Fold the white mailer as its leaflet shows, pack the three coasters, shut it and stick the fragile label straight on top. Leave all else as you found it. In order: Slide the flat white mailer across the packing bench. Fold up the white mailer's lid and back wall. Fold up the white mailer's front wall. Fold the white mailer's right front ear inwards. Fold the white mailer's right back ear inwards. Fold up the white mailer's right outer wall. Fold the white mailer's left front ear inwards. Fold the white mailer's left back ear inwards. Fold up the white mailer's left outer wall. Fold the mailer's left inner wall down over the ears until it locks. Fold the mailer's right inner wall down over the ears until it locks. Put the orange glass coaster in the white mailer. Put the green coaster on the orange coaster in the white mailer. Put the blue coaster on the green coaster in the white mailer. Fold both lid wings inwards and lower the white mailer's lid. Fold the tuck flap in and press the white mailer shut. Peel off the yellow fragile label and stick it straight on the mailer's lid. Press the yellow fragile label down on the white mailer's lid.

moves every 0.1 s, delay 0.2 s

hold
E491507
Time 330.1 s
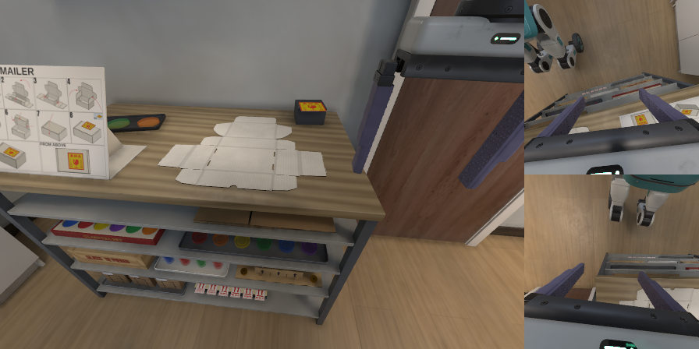C538 R551546306500600500403500524128e600492250 L382540314500600500403500524128e452485290 E514538

E471523
E450539
E445544
E460532
hold
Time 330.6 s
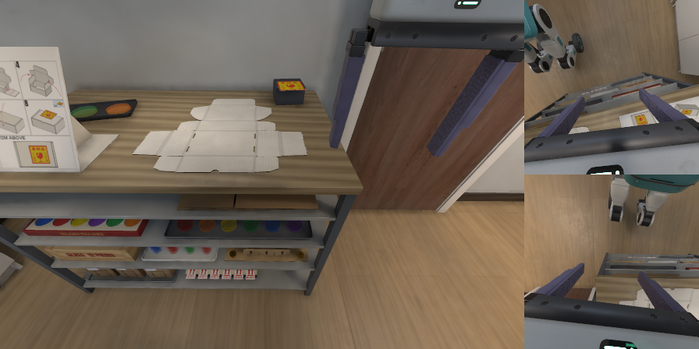C546 R538543314500600500400500508128e595489268 L370537295500600500400500508128e443482283 E504545

hold
hold
hold
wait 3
R500495500e500495500 L500495500e500495500
R500487500e500487500 L500487500e500487500
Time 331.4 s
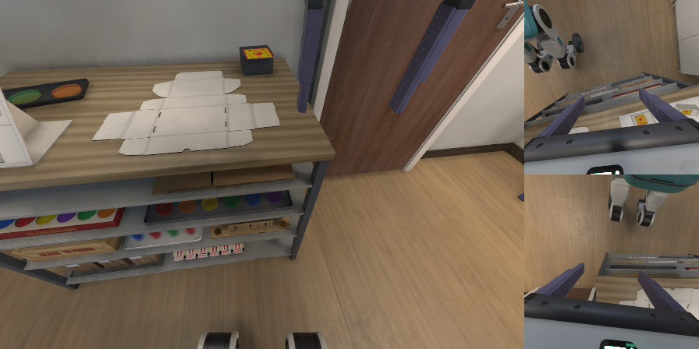C549 R531542318500600500400500500128e592488275 L365536286500600500400500501128e439481279 E500549

R500479500e500480500 L500479500e500480500
R500475500e499478500 L500475500e499478499
R500475500e499478500 L500476500e499478499
R500477500e499479500 L500477500e500479500
R500482500e501480500 L500481500e500480500
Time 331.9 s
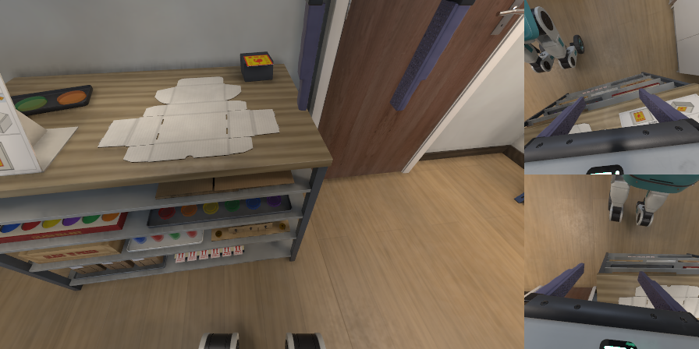C549 R531541318500600500400500501128e592486275 L365534286500600500400500501128e439480279 E500549

R500489500e502483500 L500489500e501483501
hold
R500500500 L500500500
hold
hold
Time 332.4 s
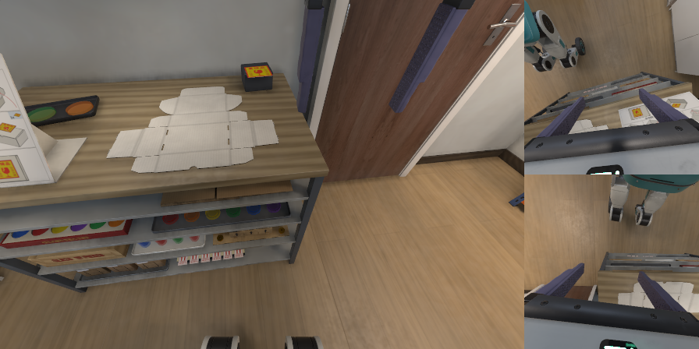C549 R531543318500600500400500500128e592488275 L365536286500600500400500501128e439481279 E500549

hold
B504500503
B515500512
B530501524
B542501533
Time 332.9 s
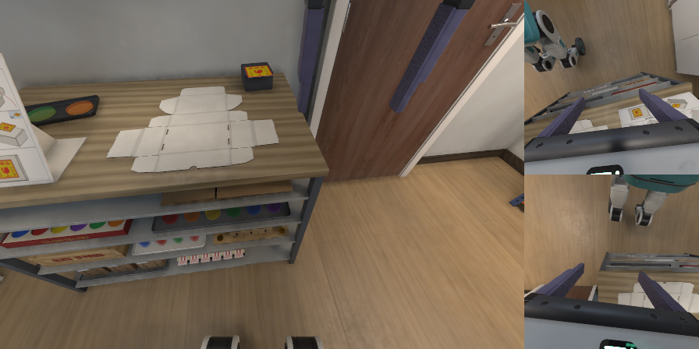C549 R531542318500600500400500500128e592488275 L365536286500600500400500501128e439481279 E500549

L499501502 B545501534
B538501529
B523501518
L500499498
L501499498
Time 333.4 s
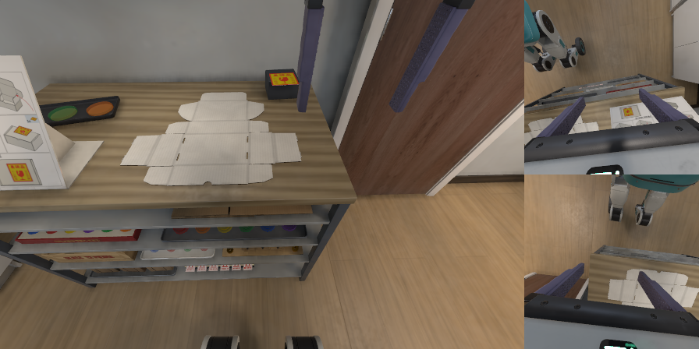C549 R531542318500600500400500500128e592488274 L365536286500600500400500501128e439481278 E500549

hold
hold
hold
hold
hold
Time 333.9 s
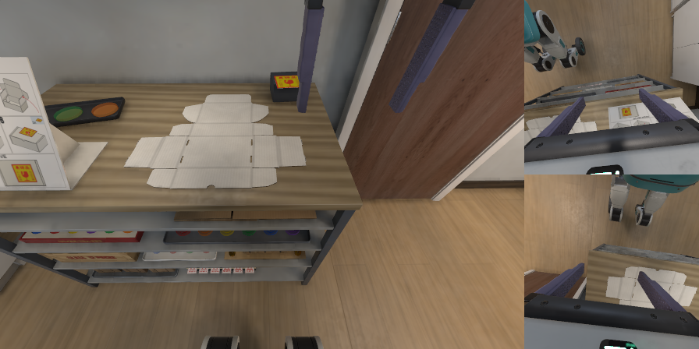C549 R531542318500600500400500500128e592488275 L365536286500600500400500501128e439481279 E500549

hold
L499501499500499500500
L498501498500498500500
L497501496499497501500
L495502494498495501500
L494503492498493502500e497507507
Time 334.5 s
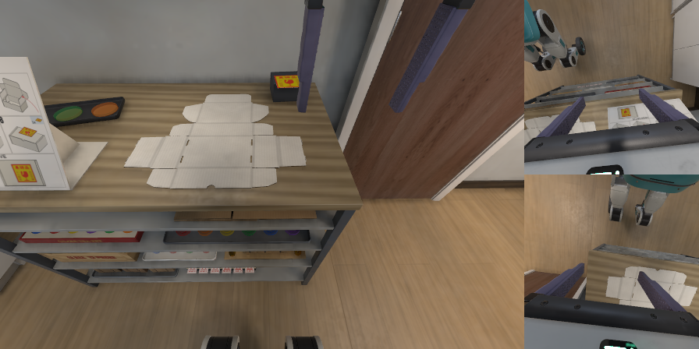C549 R531542318500600500400500500128e592488275 L365536285500600500400500499128e439481279 E500549

L492503490498492502500e497509509
L492503488498491503500e496510509
L491503486497489503500e496511509
L490503484497487504500e494512510
L488502483497486505500e494513511
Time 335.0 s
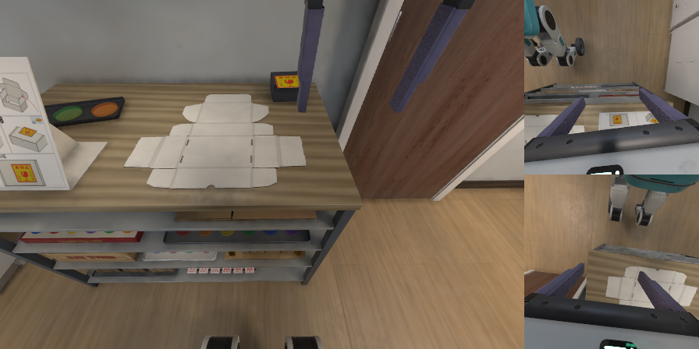C549 R531542318500600500400500500128e592488275 L361538279495600495402495482128e437486284 E500549

L488501481496486506500e494516512
L488499479496484507500e493518513
L488497477496483508500e492519513
L488495477495483509500e492521513
L488493476495482511500e492524513
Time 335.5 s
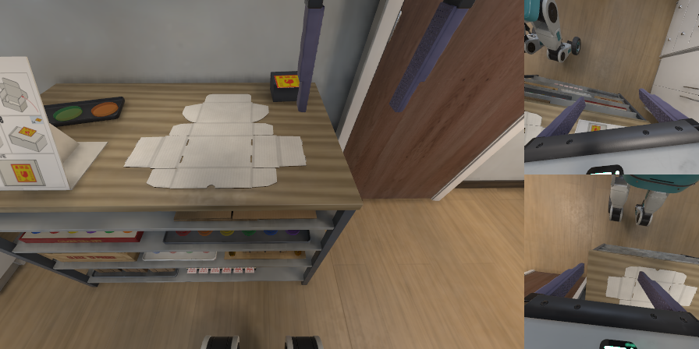C549 R531542318500600500400500500128e592488275 L354538268486598486413481455128e434495290 E500549

L489490475495481513500e491526513
L490486475495481514500e491527512
L492483476495481516500e490528511
L493479477494481518500e491532511
L495475479494482520500e490535510
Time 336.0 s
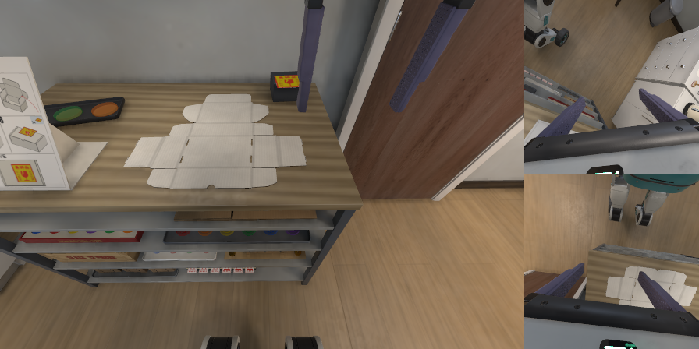C549 R531542318500600500400500500128e592488275 L349532256472592472437460433128e430506296 E500549

L497472482494483522500e489536508
L500468486495484524500e490537506
L503464492495486526500e490538504
L507462497494488527500e490539502
Re500500500 L510461503493491528500e488542499
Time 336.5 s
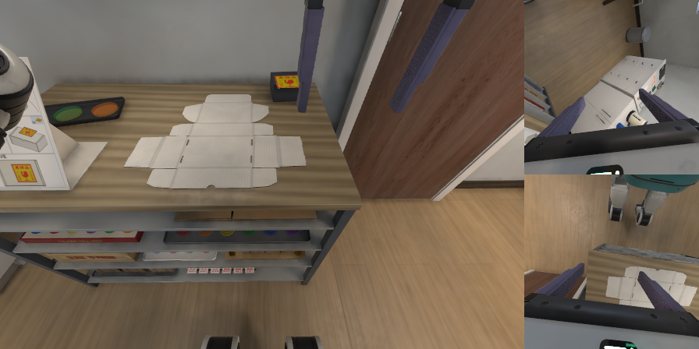C549 R531542318500600500400500500128e592488275 L347517246450571451484437424128e425524300 E500549

L508461509492497527500e479541494
L500462513488505521500e468536488
L493465516483511514500e459528482
L492466521477514510500e456524477
L495466529472514509500e458521474
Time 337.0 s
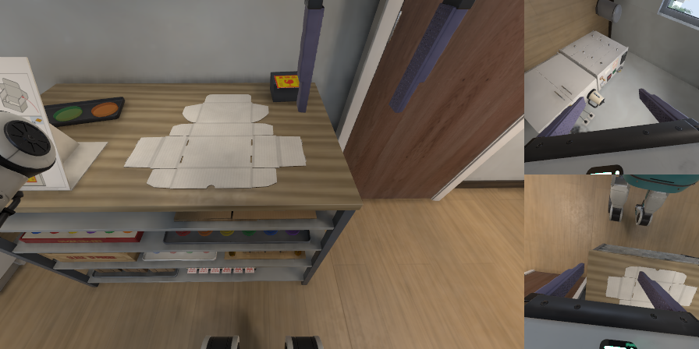C549 R531542318500600500400500500128e592488275 L349494252425529441519424438128e410548296 E500549

L499468538467514508500e457517469
L507472548464513509500e460515467
L520477556466512512500e472513473
L532484560471510515500e482510480
L540491554477507516500e485505484
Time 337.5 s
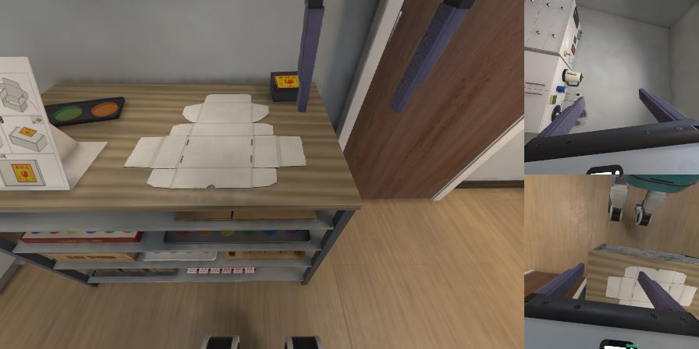C549 R531542318500600500400500500128e592488275 L351479271411487456524405481128e391557283 E500549

L544496541483501517500e487501487
L546500529489496519500e490498490
L548505524491495520500e491498491
L548510523492496521500e491497491
L547516522492496521500e492498491
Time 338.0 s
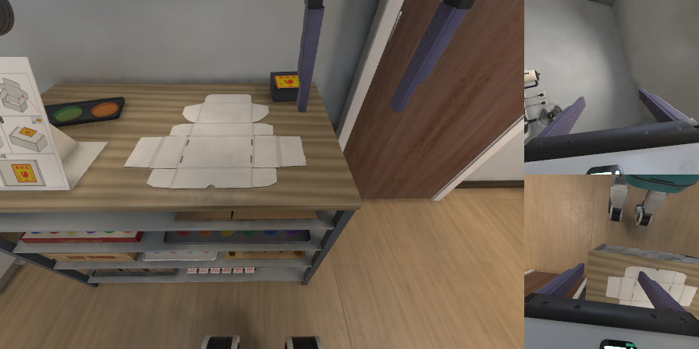C549 R531542318500600500400500500128e592488275 L374476295421446471553416515128e383559275 E500549

L546522519492497522500e492498490
L548520505498495524500e491495491
L549506477512493526500e493489496
L548494453525491527500e495483500
L548496445530491526500e496482501
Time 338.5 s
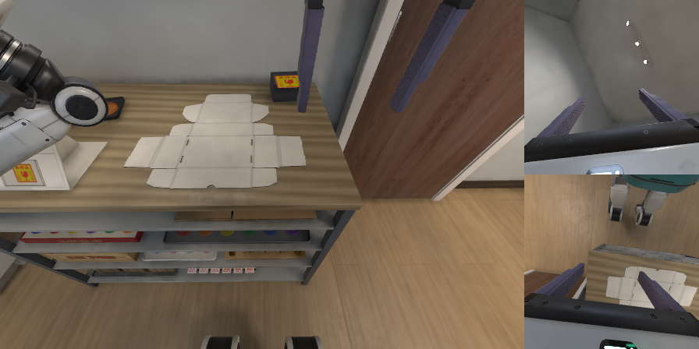C549 R531542318500600500400500500128e592488275 L400486302454416472580447528128e379557270 E500549

L548506448530491526500e497483501
L547516454530491527500e497485500
L545525461529490527500e497483500
L542534469528490527500e496484498
L537541478527490528500e496485497
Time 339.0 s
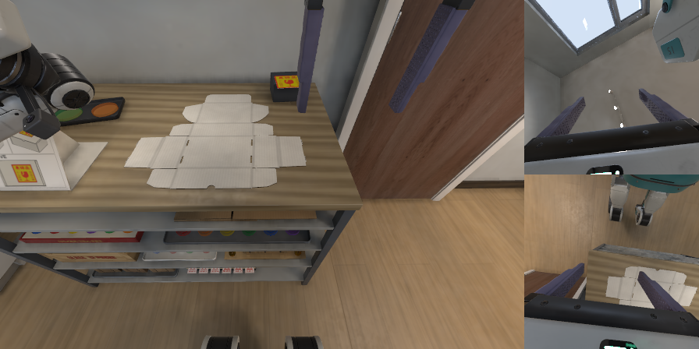C549 R531542318500600500400500500128e592488275 L427491274507437423596483523128e376547269 E500549

L532545487525489528500e497484498
L526549495524489527500e496485496
L521551502523489526500e497485497
L519551508525489519500e500487499
L521549511530491506500
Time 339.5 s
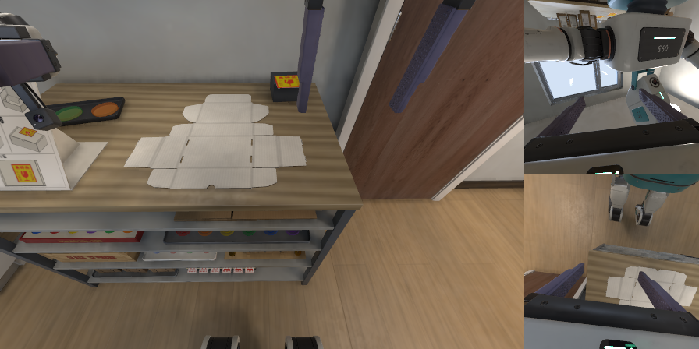C549 R531542318500600500400500500128e592488275 L443513268541484410591514539128e374541268 E500549

L524545512534496495500
L523541513535500489500
L522537516534503487500e506499508
L519534519534505487500e505497508
L517531521534507488500e505498508
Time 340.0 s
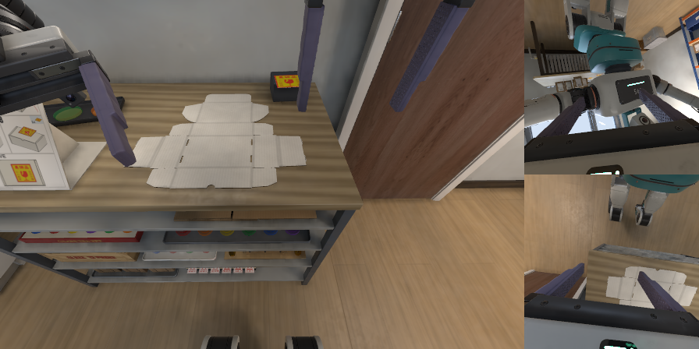C549 R531542318500600500400500500128e592488275 L454538275552533421585486550128e376538270 E500549

L516528522533509488500e505500508
L514526524532510489500
L513523526531511491500
L512519527531512492500
L511516528530512493500
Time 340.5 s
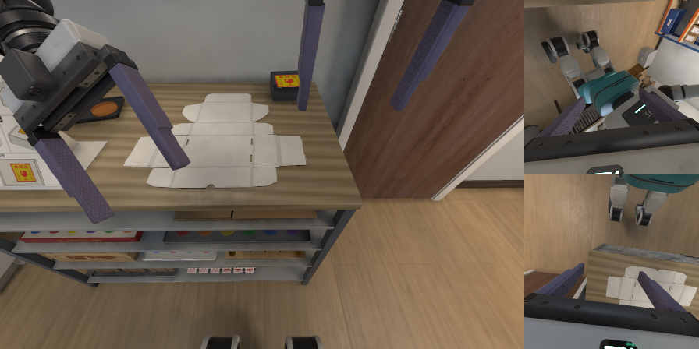C549 R531542318500600500400500500128e592488275 L463553287552564443583445513128e379537275 E500549

L510513528529512493500
L509510528527513494500
L508507528526513496500
L508504527525513497500
L507502526524512498500
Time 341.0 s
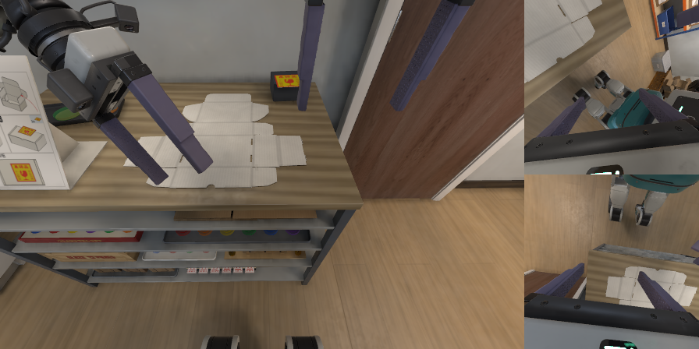C549 R531542318500600500400500500128e592488275 L469560302550581471572442462128e382538279 E500549

L507501525522511498500
L506499523521511499500
L506498521519511500500
L505496519518510500500
L505496518516508500500
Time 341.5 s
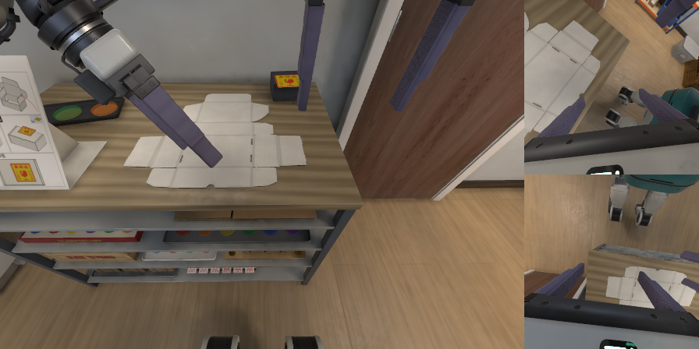C549 R531542318500600500400500500128e592488275 L473561316549587496557464426128e385538281 E500549

L504496516514507501500
L504495515513507501500
L503495513511506501500
L503496510509505501500
L502497508508505500500
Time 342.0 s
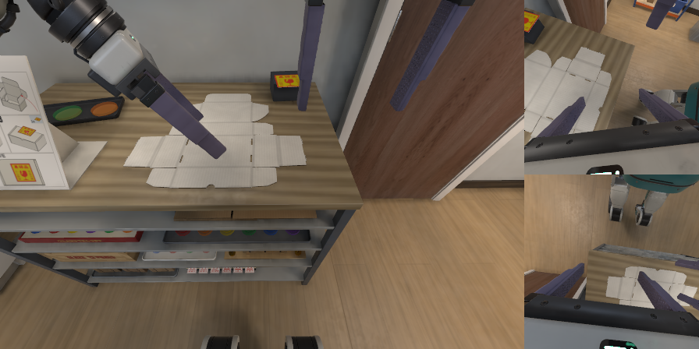C549 R531542318500600500400500500128e592488275 L475559325549586513544488411128e386538283 E500549

L502497507507504500500
L501498505505502500500
L501498503
hold
hold
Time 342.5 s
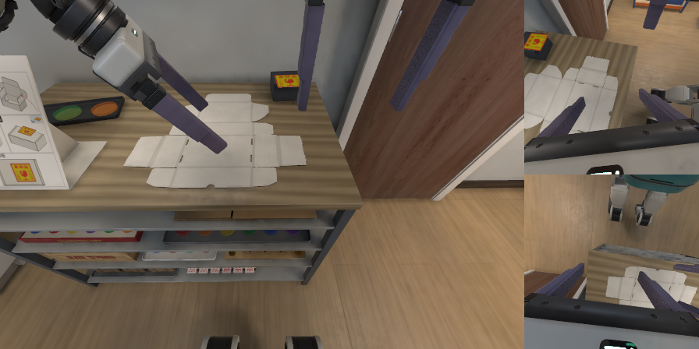C549 R531542318500600500400500500128e592488275 L476557329549585520538500408128e387538283 E500549

R501502502499502501472 L499503503500500501481
R504509511495511507500 L495515522
R507517521491520513460 L491528543500500500471
R508521527490524516460 L489535554
R508521528490525516460e517522507 L488536554500500500489
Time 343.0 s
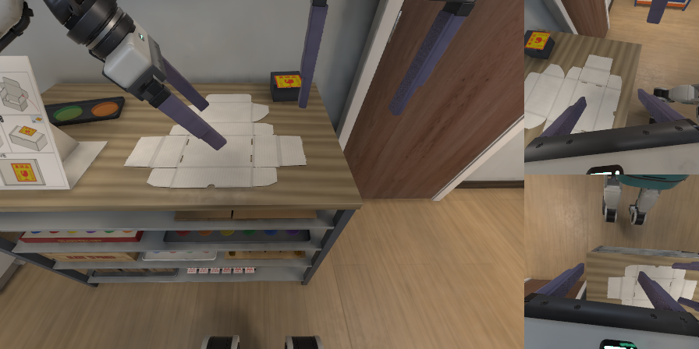C549 R533545322489599494402491516118e595492277 L474563338549585520538500408101e389541284 E500549

R508519527490525516474e516521506 L488535553
R508519528490525516469e515524506 L487535554
R508520529489525516500e514525504 L488535555
R508519529489525516460 L489532551
R509518530490525516477 L493520531
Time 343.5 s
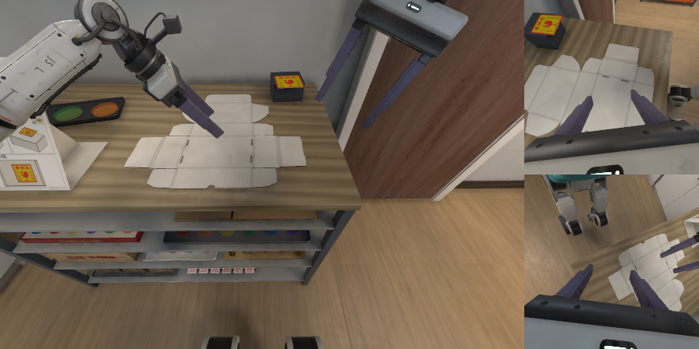C549 R537556336459590488423473558076e602503280 L468581365549585519538499407090e397546290 E500549

R509518530490525515482
R509517530490525515500
R509517532490525516485 L499499501
R510518533490525516500 L500500501
R511518532490525516487
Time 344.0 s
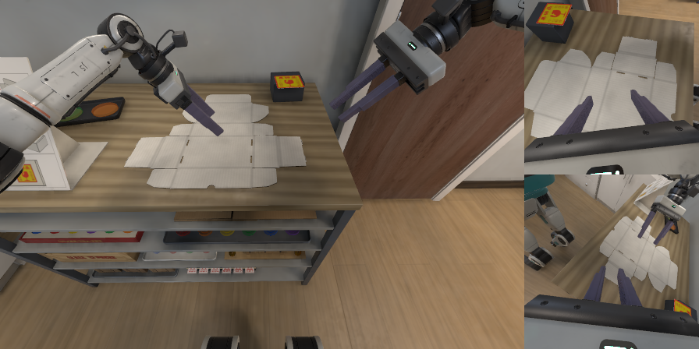C549 R542566353430572498469472591019e608517282 L466588375549585520538500407090e405547294 E500549

R511517532490525516500
R512518533490525516500e506520497
R512518534490525515500
R512517531491524514500
R508510519495515509500
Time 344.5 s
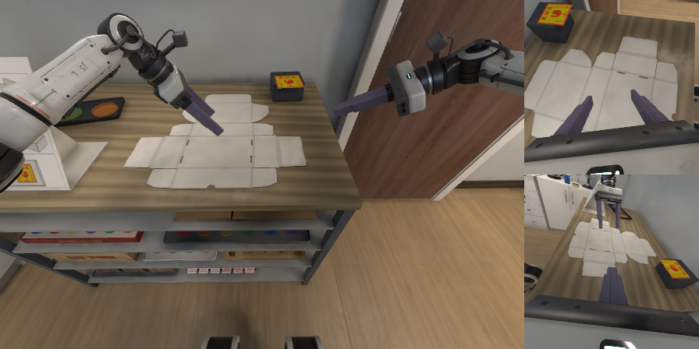C549 R549577372416548526525493596000e612533281 L466588376549585520538500408090e405547294 E500549

R503503506498505503500
R500499501
hold
hold
hold
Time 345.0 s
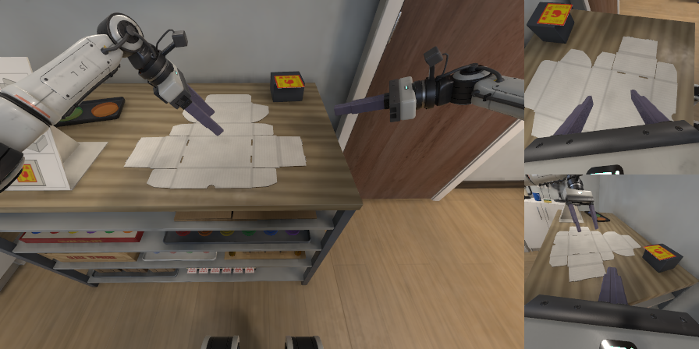C549 R551579377416542534538500592000e613536281 L466588376549585520538500408090e405547294 E500549

hold
R499499499
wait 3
R500502500 L500512500
R500505499500501500500 L499523501
R500507499 L499528501
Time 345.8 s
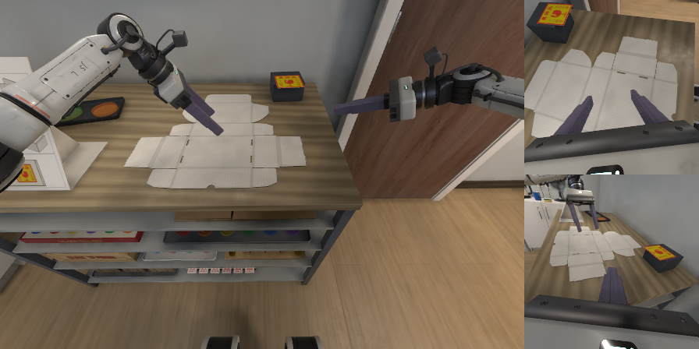C549 R550579377416543534538500592000e613536280 L466588376549585520538500408090e405547294 E500549

R501506499 L499526501
R501506499 L499524500
R501506499 L499521500
R501506499 L500519500
R501505499 L501517499
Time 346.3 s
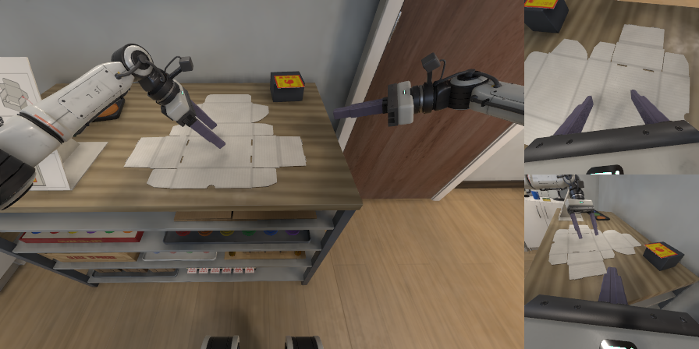C549 R551583376417543535539500592000e614537280 L466602376549585520538500407090e405554293 E500549

R501506500500501500500 L505515494
R500508500 L511515488
R500508500 L522515476499501501500
R501507500 L530515468499502501500
R501506500 L533515465
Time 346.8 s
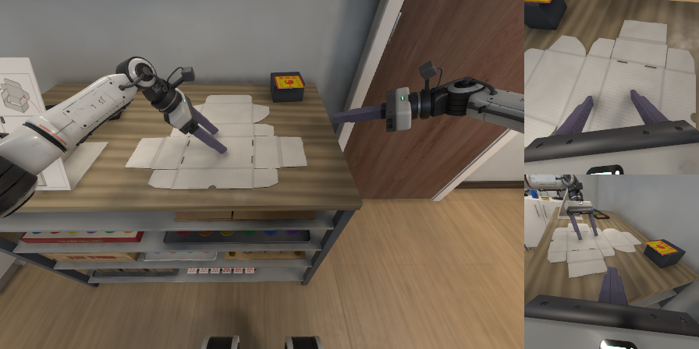C549 R551585376417542536540500592000e615539280 L467605375550584521538500408088e404556292 E500549

R500507500 L534515464
R501507500500501500500 L534515463499502502500
R501508500 L533515464
R501508500 L534515463499502502500
R501509501 L533515464
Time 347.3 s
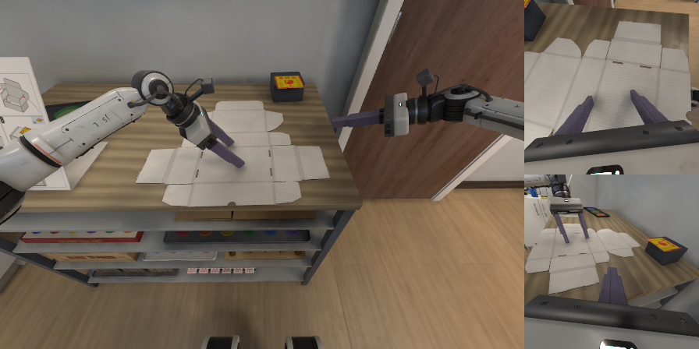C549 R552589376417542537540500591000e615541279 L484605357550584520537500407088e400559289 E500549

R501510500 L534515463499502501500
R500512500 L533515463
R501516501 L533515463499502502500
R501520501 L532515465499502502500
R501514500 L526515471
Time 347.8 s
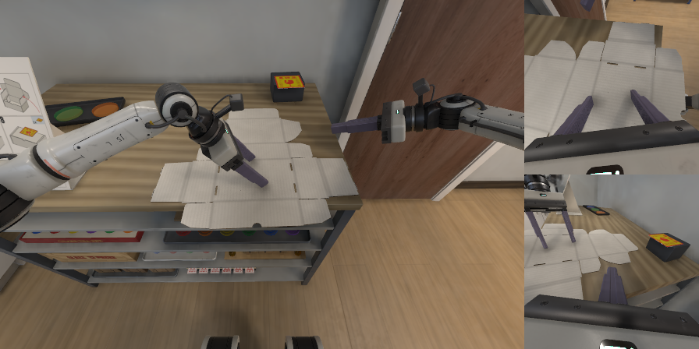C549 R552594375417542537540500591000e614544280 L500605340551584519535500406089e403561290 E500549

R500505501 L520515476
L512515485
L506515491
L504515494499501501500
hold
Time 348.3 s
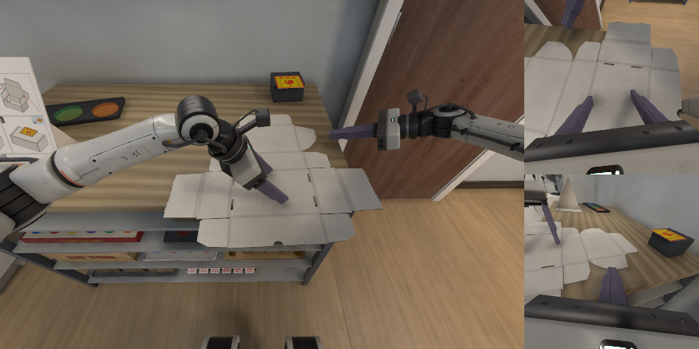C549 R552599375417542537540500591000e614546280 L509605331551584519534500406089e406562291 E500549

hold
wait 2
R501502501
R502502502
hold
hold
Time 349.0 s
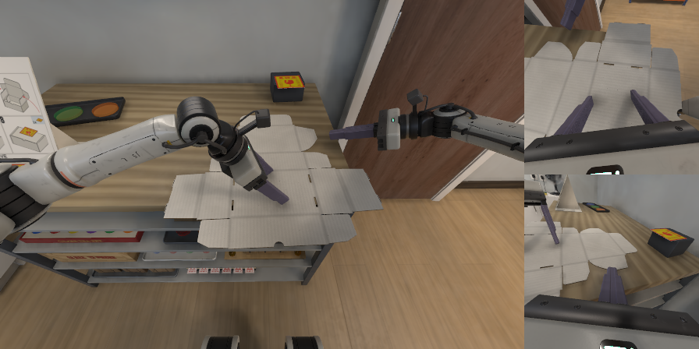C549 R552599375417542537541500591000e614546280 L509605331551584519534500406089e406562291 E500549

hold
L500515495499503502500
L496515495499505502500
L492515495499506502500
L489515496499507503500
L487515497499507504500
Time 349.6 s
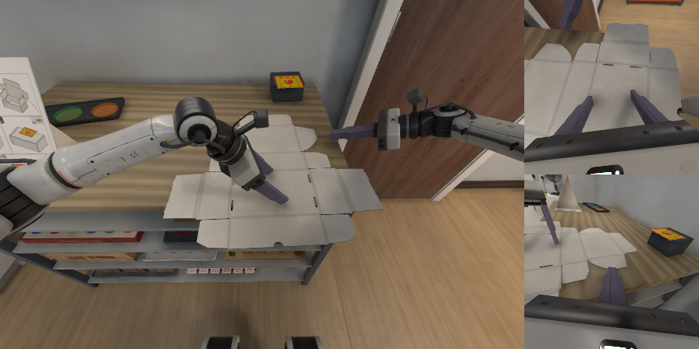C549 R552599376417542537540500591000e613546280 L508604330553583517530500405089e404562290 E500549

L486515498499506504500
L488515498499504504500
hold
L492515499
hold
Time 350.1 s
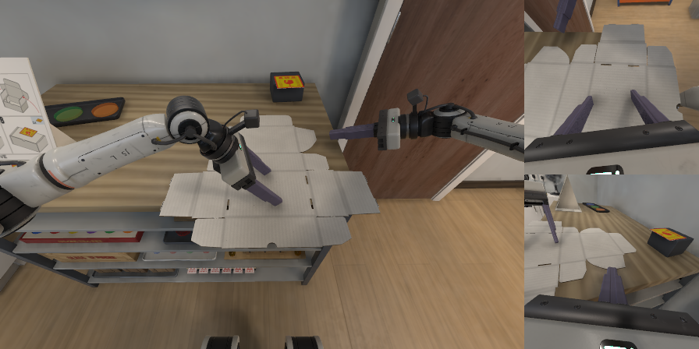C549 R552599376417542537540500591000e613546280 L506605330555583513524500403090e402562289 E500549

L493512499499501504470
R500503501 L493501499
R501504501 L493489496499502504460
R500504501 L495486482500504502460
R501503500500499500500 L497492466500507501460
R501503500 L496499458500508500460
R501504501 L496501458500508499460
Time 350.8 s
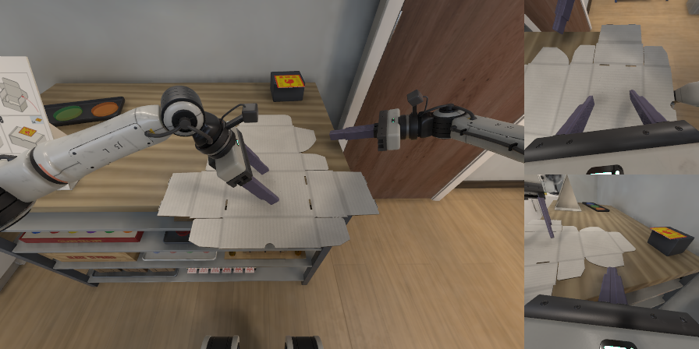C549 R552600376417542537540500591000e613547280 L504601326552584511521500402074e401560289 E500549

R500504501500499500500 L496502460500508499460
R501504501 L497504465499507500460
R501504501 L498510478499505500460
R501504500 L500516490499502500475
R500504500500499500500 L500520497
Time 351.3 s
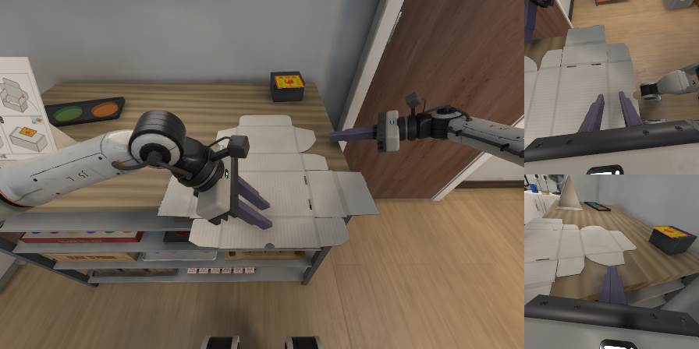C549 R553602376416542535539500592000e611548282 L502602303554584504506500400014e394562283 E500549

R501504501 L500519500500500500500
L500513500
R496501501
R474500503e495496505
R451500505e489495511 L499501500
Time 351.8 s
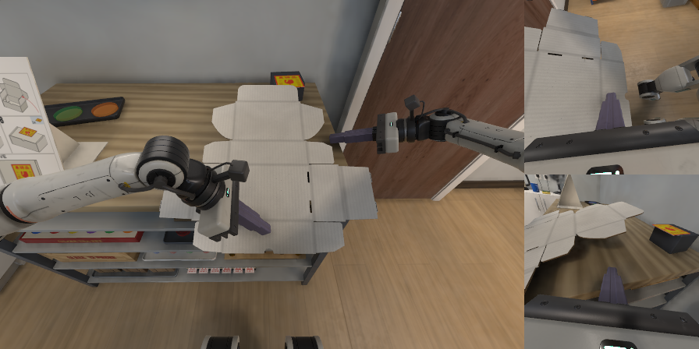C549 R553604376416542534538500593000e610549282 L502610302555584503505500400000e393566281 E500549

R440501506
R444501506 L500501500
R465500504
L500498500500500500518
R501500500 L500483500
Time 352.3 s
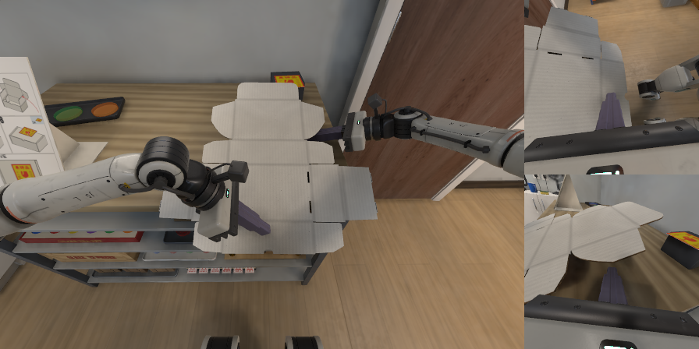C549 R529604379416542534538500593000e603548288 L502610302554584503505500400000e393566281 E500549

L500469502500499500540
L501469511500495500540
L501477520500490500540
L500485531500485500540
L499492538500481500540
